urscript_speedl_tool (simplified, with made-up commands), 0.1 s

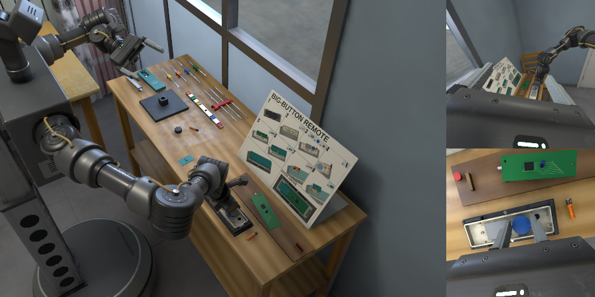R 29 1096 795, 30 93 20, 55 0 -84, 39. L -237 689 1063, 80 7 -60, -57 40 -72, 110. Base. Camera 1133, 0 71 70, 100 0 0

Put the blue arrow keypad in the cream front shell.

right: speedl(in_tool([0.000, 0.000, 0.000, 0.00, 0.00, 0.00]), a=5)
right: rq_move(171)
left: speedl(in_tool([0.000, 0.000, 0.000, 0.00, 0.00, 0.00]), a=5)
left: rq_move(0)
set_base([0.000, 0.000, 0.00])
